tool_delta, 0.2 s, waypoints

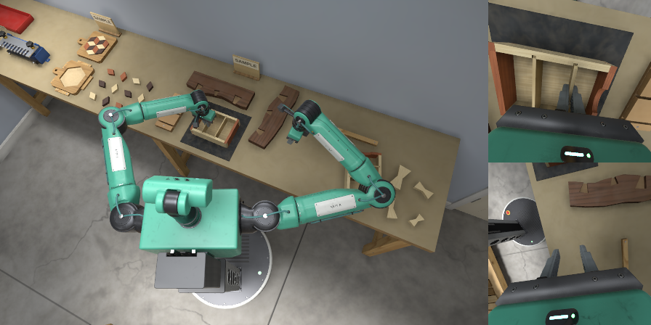R 119 1103 564, -17 98 8, 43 0 90, 41. L -283 1322 765, 0 100 -1, -90 0 43, 5. Base. Camera 2204, -7 92 38, 100 7 0

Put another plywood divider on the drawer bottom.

R500500500 L500500516500500500495 B500500500
